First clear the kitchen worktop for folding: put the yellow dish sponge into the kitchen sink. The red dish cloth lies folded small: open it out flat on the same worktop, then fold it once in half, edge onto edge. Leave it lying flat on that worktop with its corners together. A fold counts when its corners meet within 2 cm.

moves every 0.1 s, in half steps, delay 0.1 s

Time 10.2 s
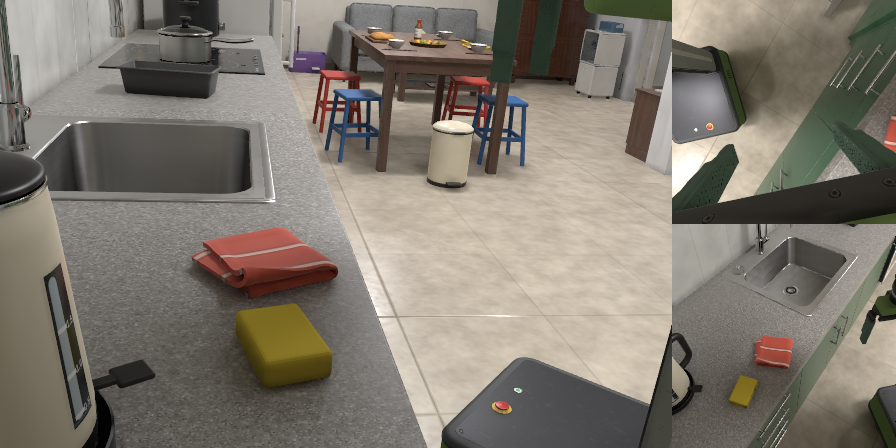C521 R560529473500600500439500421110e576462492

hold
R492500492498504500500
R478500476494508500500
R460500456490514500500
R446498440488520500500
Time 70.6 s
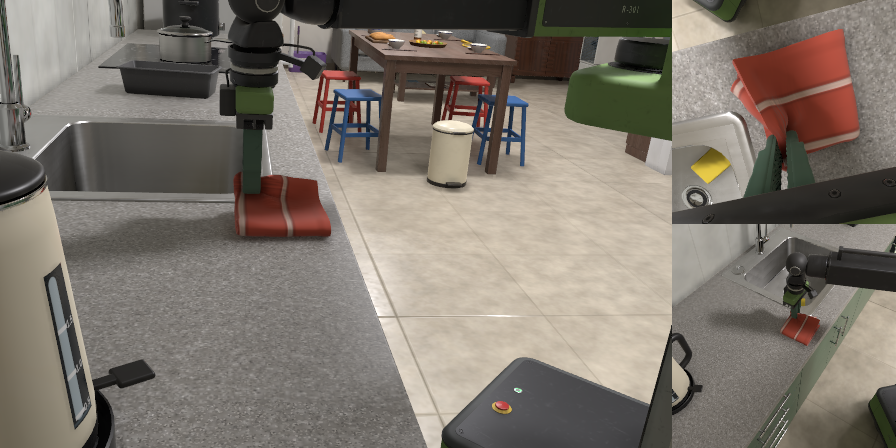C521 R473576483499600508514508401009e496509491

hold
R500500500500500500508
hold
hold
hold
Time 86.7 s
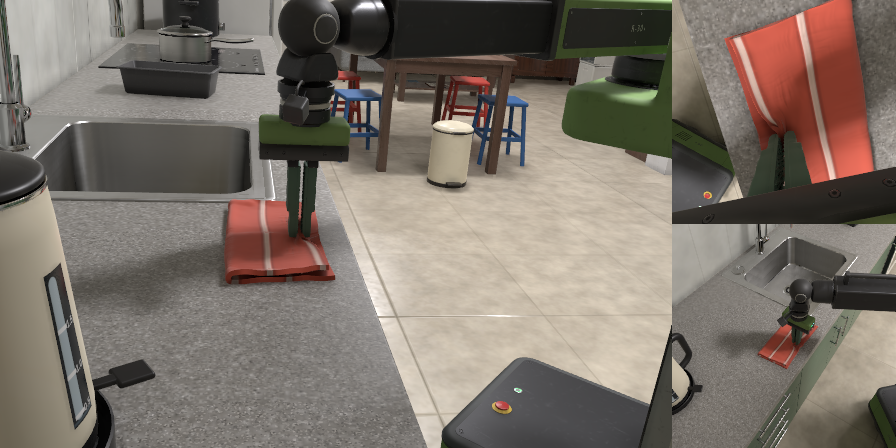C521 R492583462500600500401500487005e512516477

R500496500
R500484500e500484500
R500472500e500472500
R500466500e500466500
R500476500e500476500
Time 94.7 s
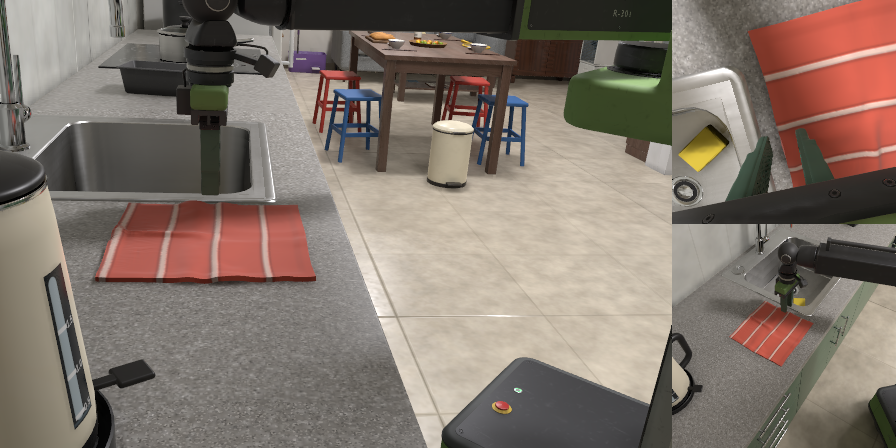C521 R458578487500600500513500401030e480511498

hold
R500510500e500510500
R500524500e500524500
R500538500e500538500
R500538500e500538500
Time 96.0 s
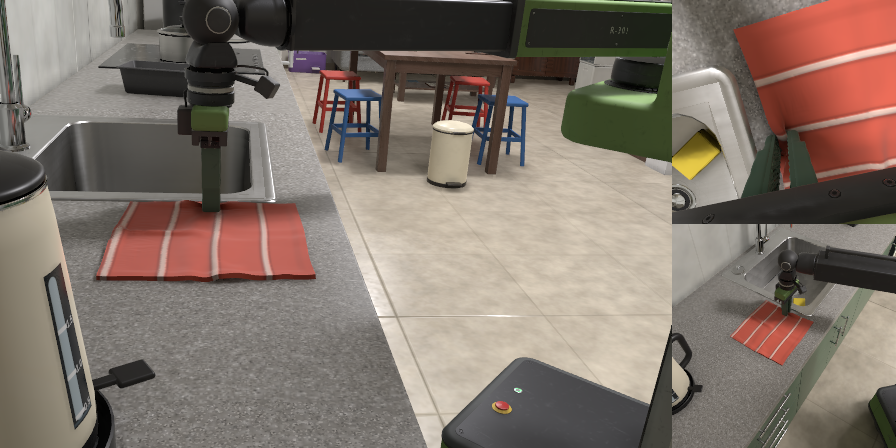C521 R459585485500600499513499401007e481518497

R502500488500500500494
R502500490
R502500492
R500500494
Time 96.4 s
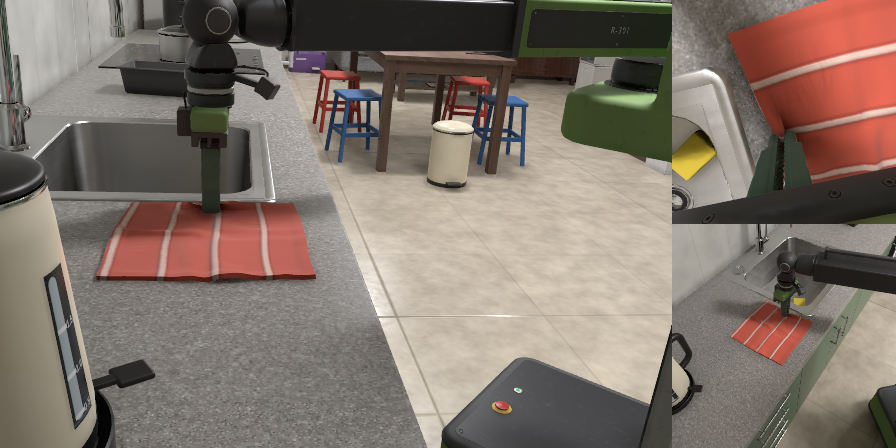C521 R459585484500600499513499401005e481518496

R500500498500500500490
hold
hold
hold
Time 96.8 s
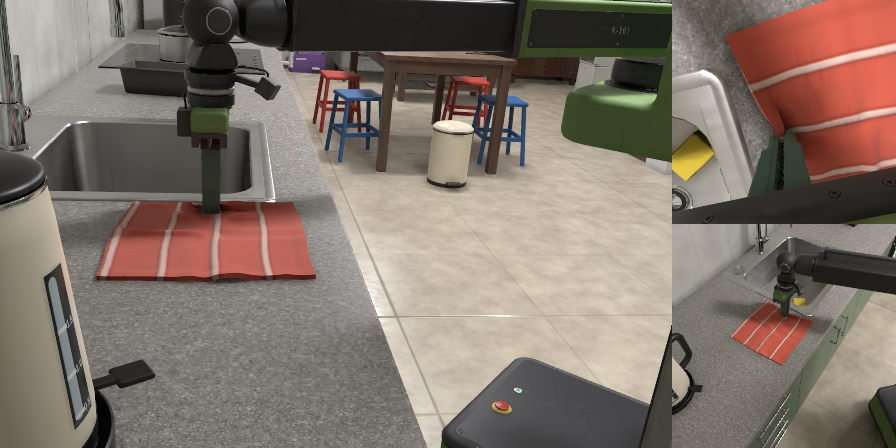C521 R459585484500600499513499401004e481518495

R498500498506500500500
R498500498514500502500
R500498498522500504500
R500494496528500508500
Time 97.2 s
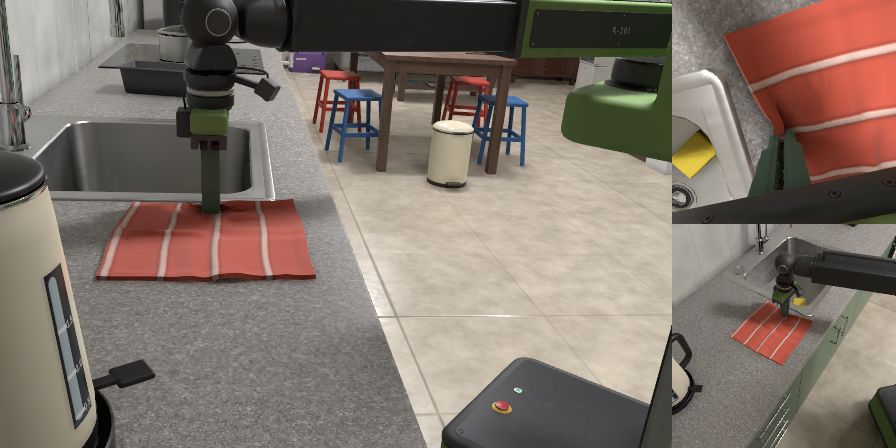C521 R459584483498600508512508401004e481518491

R500490492532500512500
R500484488534498518500
R502478486534498522500
R504472482530498524500
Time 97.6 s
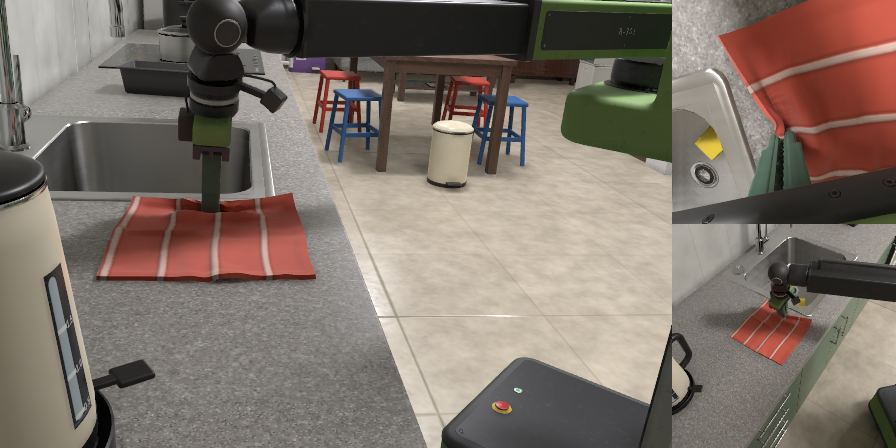C521 R459582482489596526511527404004e487518478

R506472466524498524500
R506476450516498524500
R508484436506496520500
R510492432498496516500
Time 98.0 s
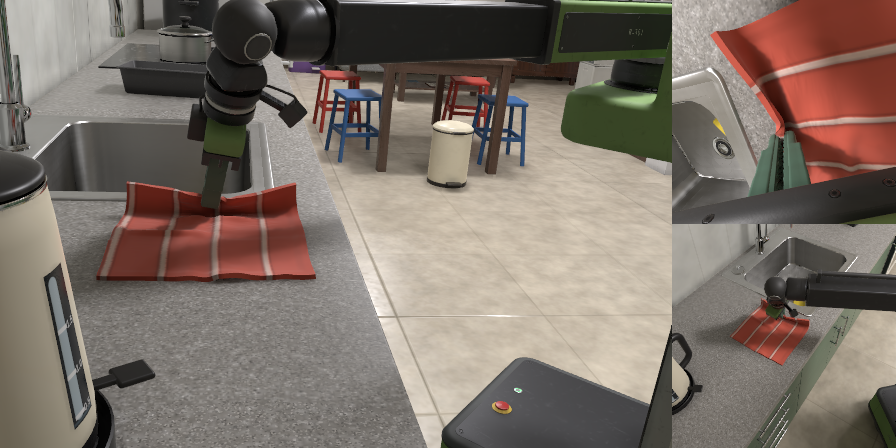C521 R460578473476590536508539408004e496518464

R508496442494496512500
R506498454494498508500
R502500474
R502500488498500502500
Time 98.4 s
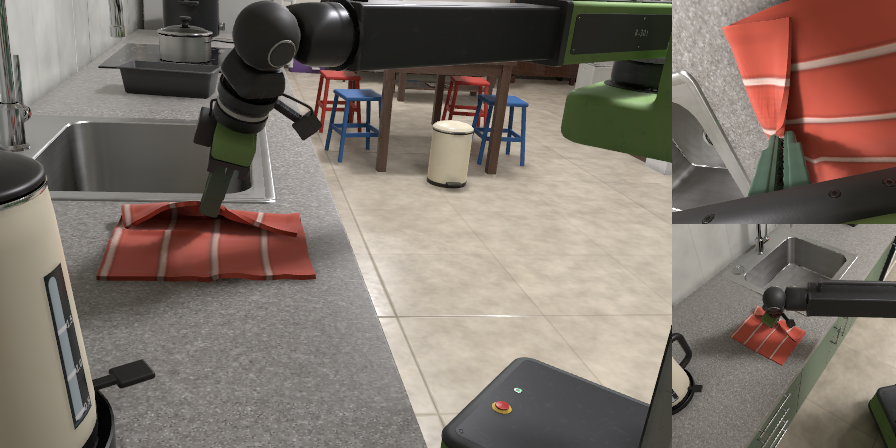C521 R461578465470589533507537407004e501518458

hold
hold
hold
hold
R500490500e500490502
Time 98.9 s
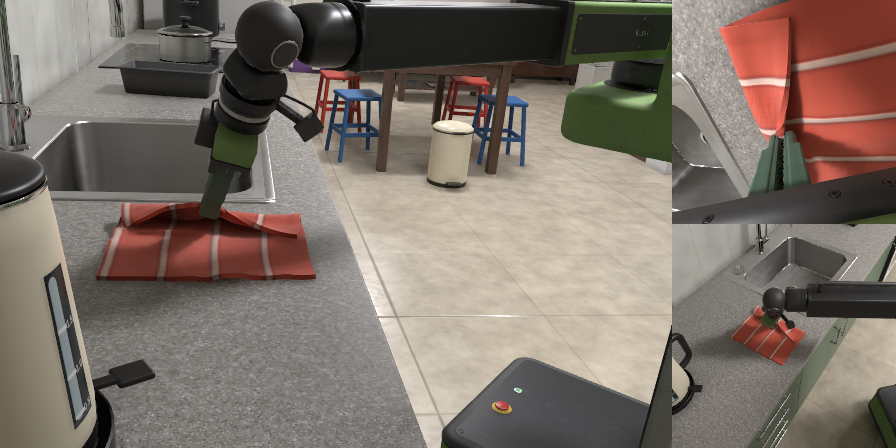C521 R461578464469589533507536407004e501518458

R500476500e500476502
R500464500e500464502
R500466500e500466502
R500478500e500478502
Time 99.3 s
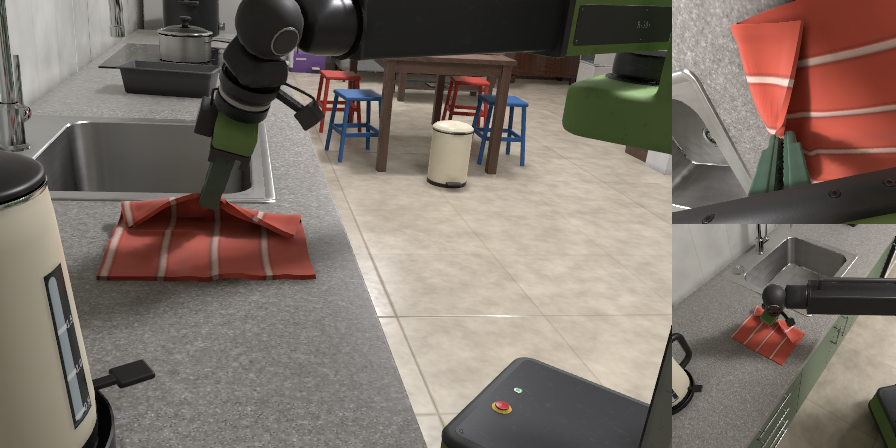C521 R461572464470589533507536407004e501513458

hold
hold
hold
hold
hold
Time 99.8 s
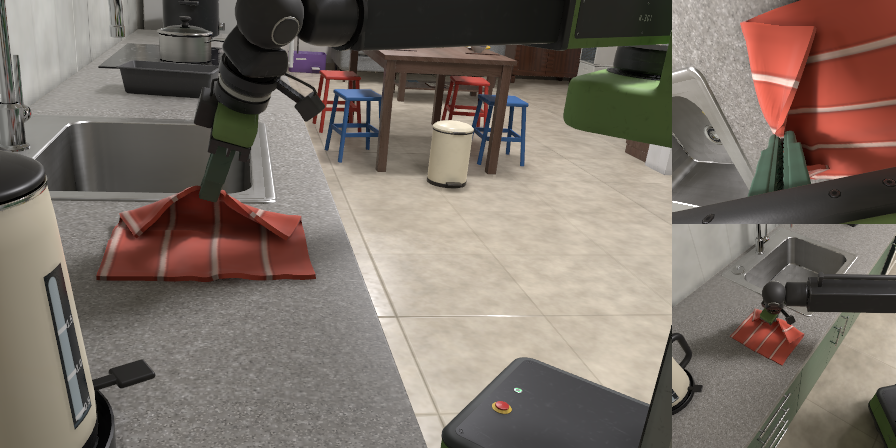C521 R461572464470589533507536407004e501512458

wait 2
R500508498494500496500
R500514492486500492500
R502522486478498488500
R502526480472498484500
R504526478466498480500
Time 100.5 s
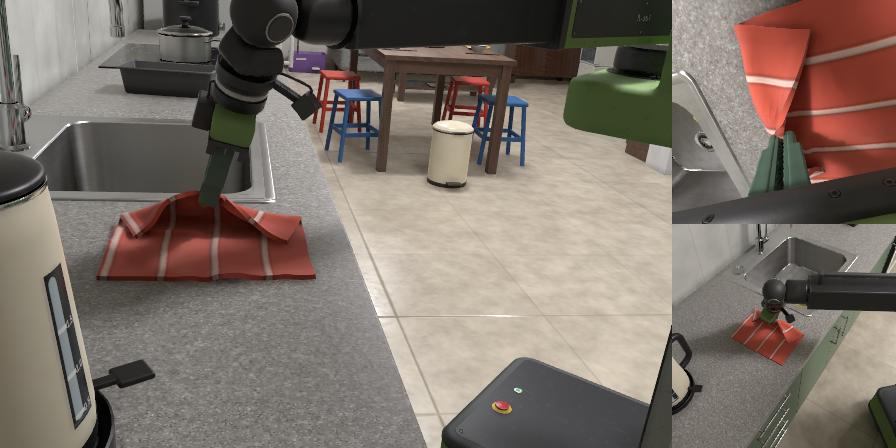C521 R462574462474594524509527404004e498512462

R504522472462498478500
R506514460460496480500
R508506446460498486500
R510500424468498496500
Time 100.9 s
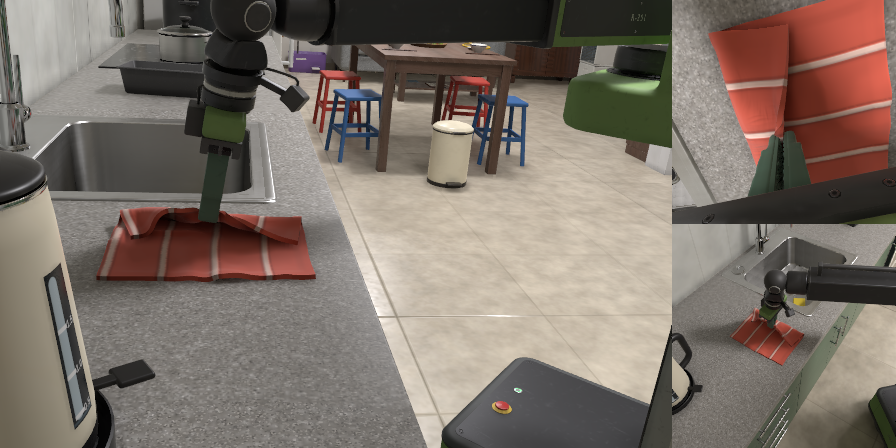C521 R462578456486599502513503401004e492512470

R512494408476498506500
R514490402482498514500
R514488410484500516500
R510490428486500512500
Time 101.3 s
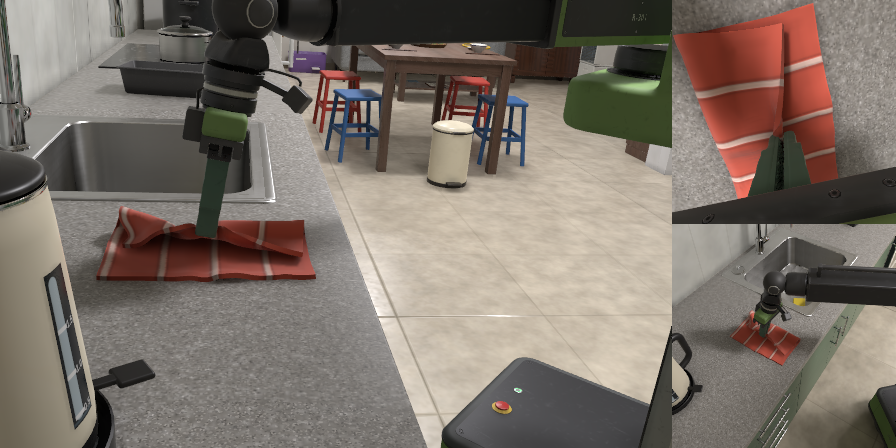C521 R465577440482598487514490402004e497512463

R508492446488500510500
R504494470
hold
hold
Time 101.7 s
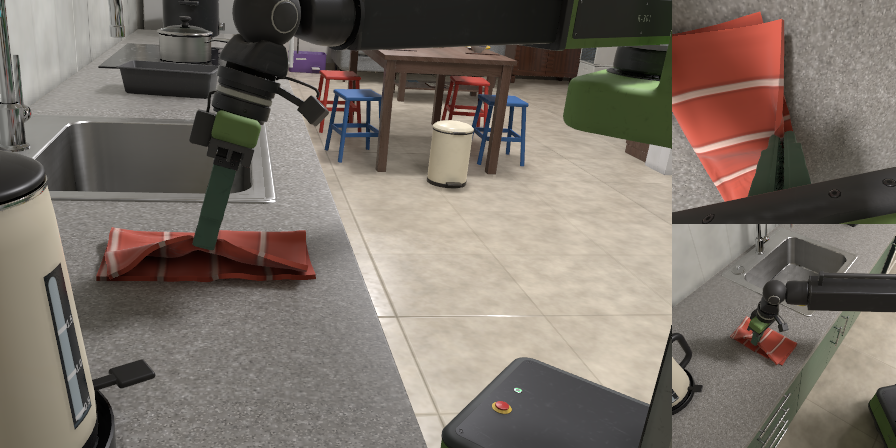C521 R466576431476595481514484402004e501512459

hold
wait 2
R498502506500500498500
R496502512502500496500
R496502518
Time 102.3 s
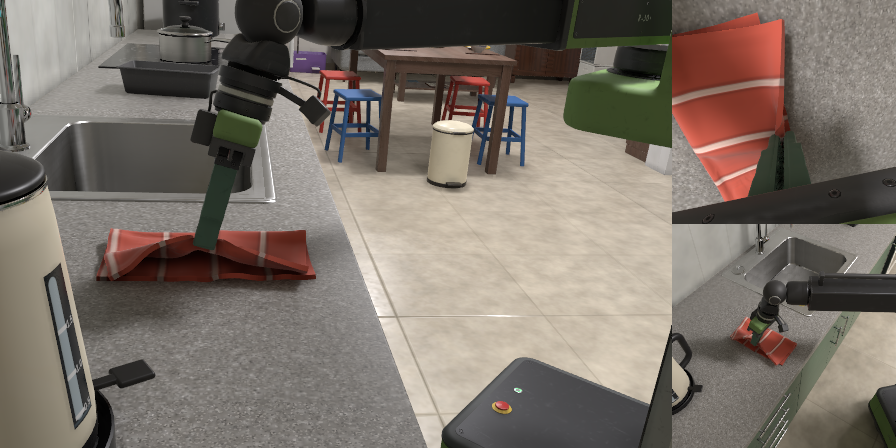C521 R466576432477596481514485402004e500512460

R498502518502500496500
hold
hold
hold
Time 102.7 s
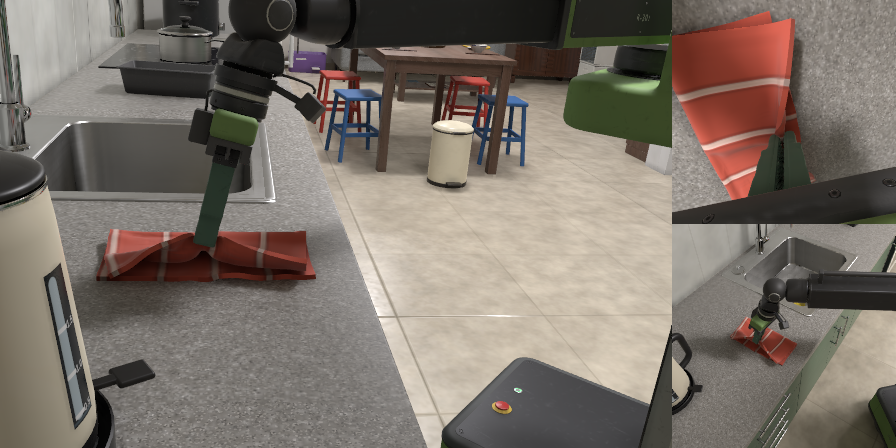C521 R465576434479596483514486402004e499512461

R498500500500500500540
R498500500500500500540
R500500500500500500540
R500500502500500500540
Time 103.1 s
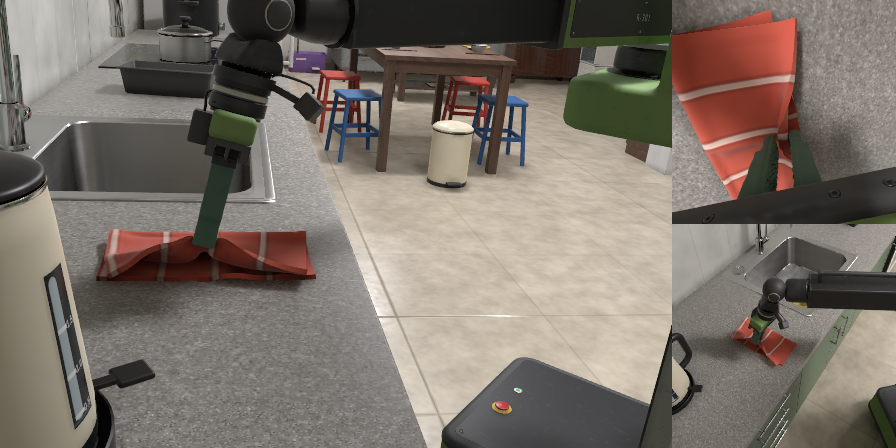C521 R465576434479596483514486402031e499512461

R500500502500500500529
hold
hold
hold
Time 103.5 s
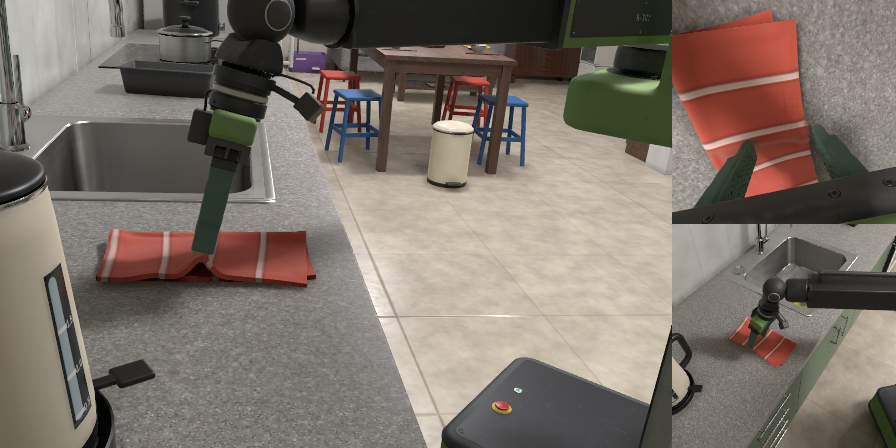C521 R465576434479596483514486402067e499512461

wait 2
R506502500502490500497
R514504500506478500500
R522504500512462500496
R528504502514452500491
R534504502516444500500
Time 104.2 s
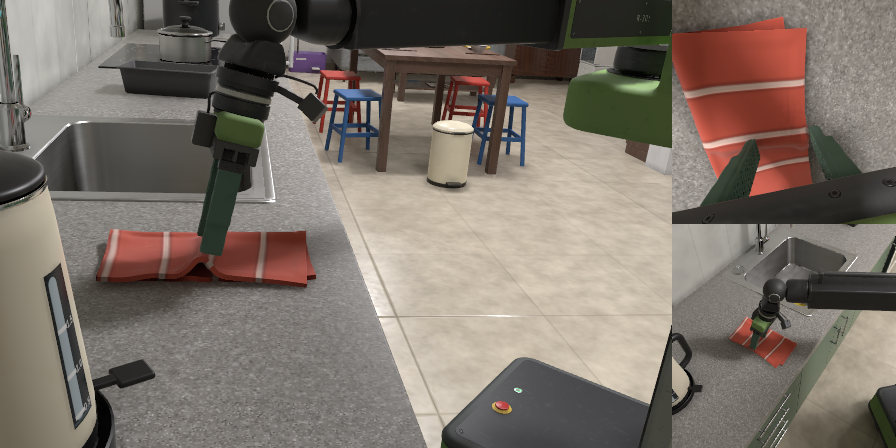C521 R468577434482597484530490405055e500512460

R538506504516440500496
R540506502516436500500
R538504502516436498495
R538504502516434498500
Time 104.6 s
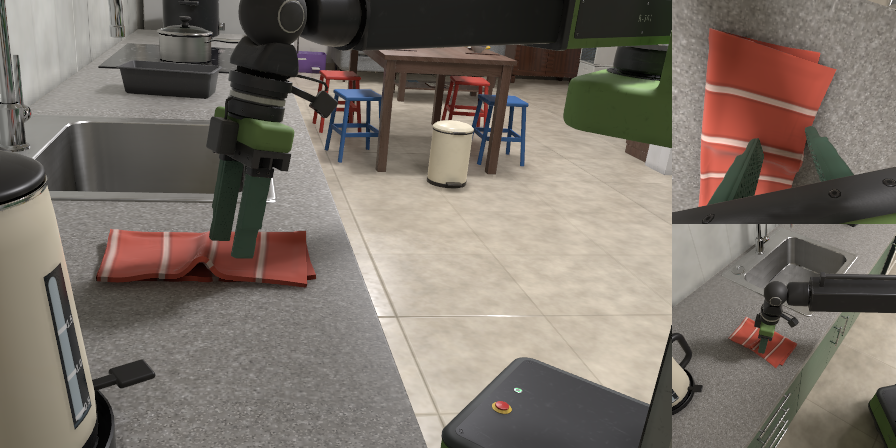C521 R475578435487598488563499423046e503512458

R538504504516434498495
R538504504514434496500
R538502504512436496495
R538502502512436494500
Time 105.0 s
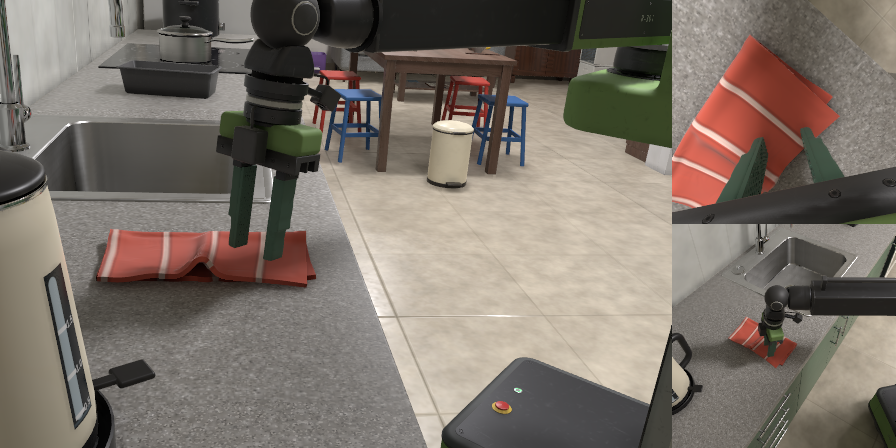C521 R482579435492599493589504455036e506512456

R538502502510436494496
R536500502510438494500
R532500504508444494500
R526500504506456496500
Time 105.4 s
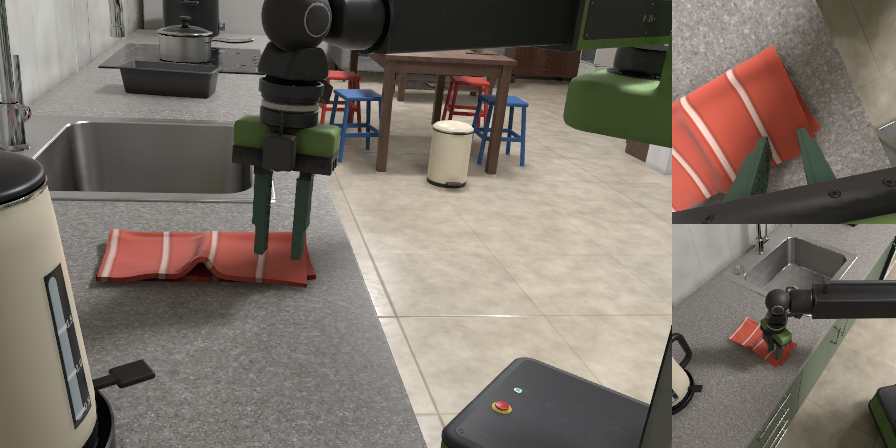C521 R489579435498600498600502494032e509512454

R518500502504468496500
R510500500502482498500
R504500500502492498500
hold
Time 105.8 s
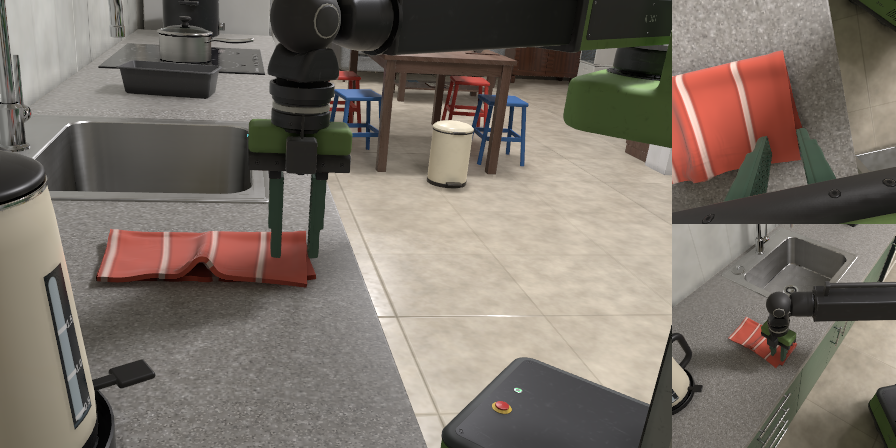C521 R492579436500600500599500513032e510512453

hold
R504500500
R508500502
hold
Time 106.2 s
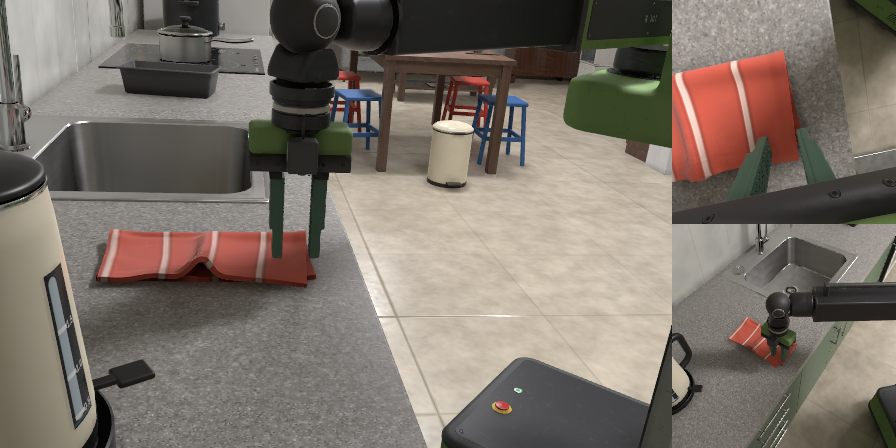C521 R492579436500600500599500513032e511512453

hold
hold
hold
R500508500e500508500
R500520500e500520500
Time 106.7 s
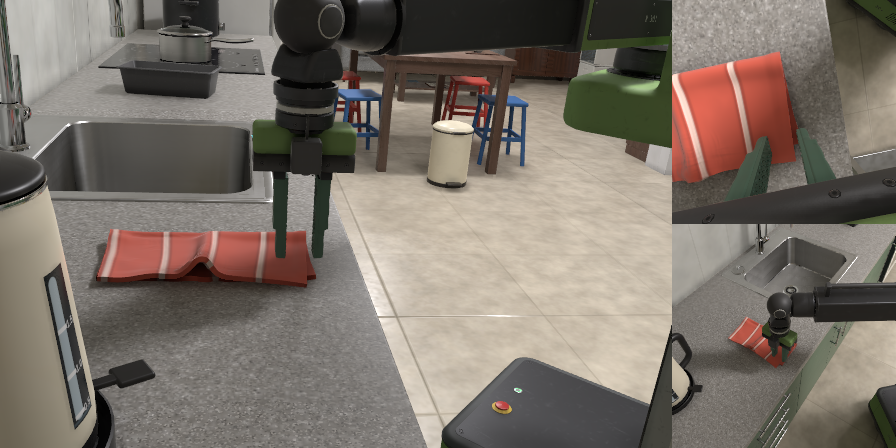C521 R493579436500600500599500513032e511512453

R500528500e500530500
R500524500e500524500
hold
hold
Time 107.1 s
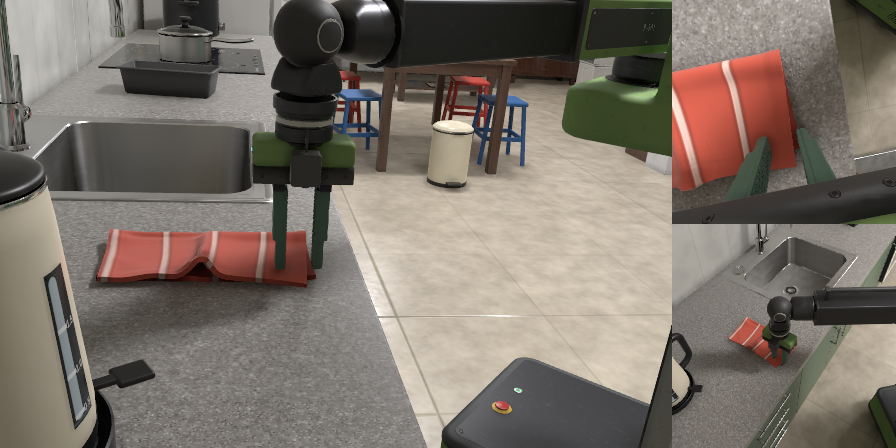C521 R493583436500600500599500513032e511516453

hold
R496500500500500500491
R492500500500500500481
R490500498
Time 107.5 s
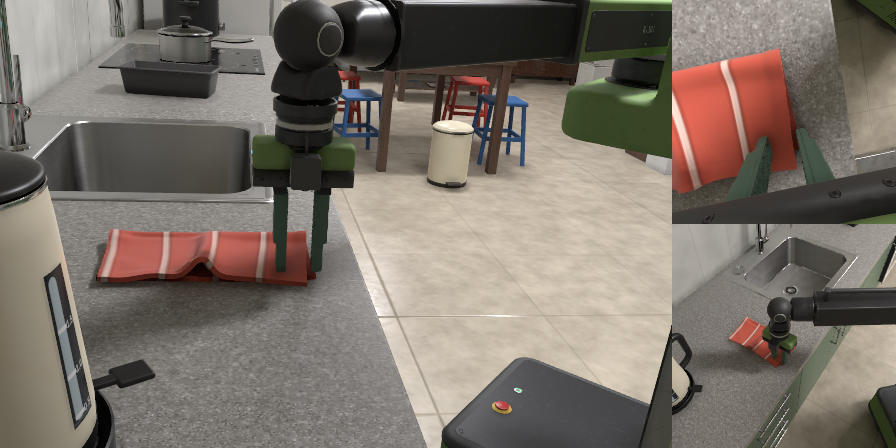C521 R493583436500600500599500513016e511516453

R490500498500500500494
R490500498
R492500500
R490500500
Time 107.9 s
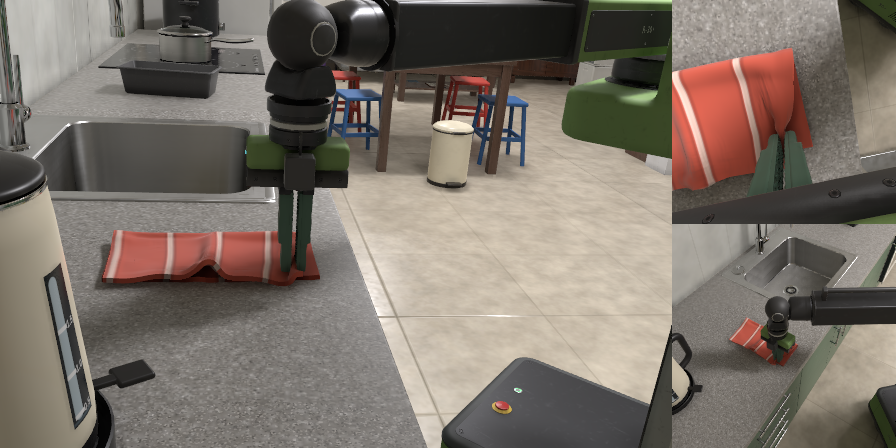C521 R491583436500600500599500513006e509516452

R490500500
hold
hold
hold
